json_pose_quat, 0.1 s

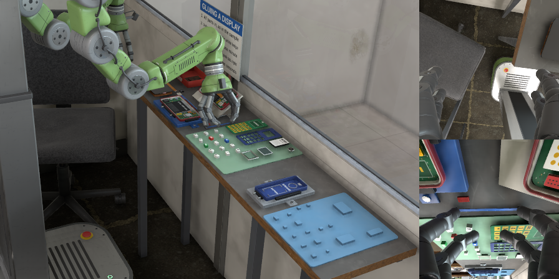R 501 -220 23, 0 -43 -90, 100 0 0, 79, tips 18 -48 146, 18 47 146, -18 23 144, -18 -23 144. L 352 314 78, 0 0 -100, 12 -99 0, 126, tips 18 74 147, 18 -74 147, -18 -74 147, -18 74 147. Base. Camera -405 -1746 961, 43 76 -49, 88 -47 5
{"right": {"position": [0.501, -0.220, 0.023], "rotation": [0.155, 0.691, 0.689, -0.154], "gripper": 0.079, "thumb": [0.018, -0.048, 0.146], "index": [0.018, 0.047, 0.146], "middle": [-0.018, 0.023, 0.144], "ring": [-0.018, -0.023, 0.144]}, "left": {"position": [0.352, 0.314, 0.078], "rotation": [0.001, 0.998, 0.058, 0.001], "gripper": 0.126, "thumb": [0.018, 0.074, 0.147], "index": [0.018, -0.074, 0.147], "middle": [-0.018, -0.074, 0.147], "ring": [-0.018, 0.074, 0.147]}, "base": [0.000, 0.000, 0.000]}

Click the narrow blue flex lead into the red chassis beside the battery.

{"right": {"position": [0.500, -0.220, 0.022], "rotation": [0.154, 0.691, 0.689, -0.155], "gripper": 0.064, "thumb": [0.018, -0.028, 0.144], "index": [0.018, 0.018, 0.142], "middle": [-0.018, 0.013, 0.141], "ring": [-0.018, -0.014, 0.141]}}
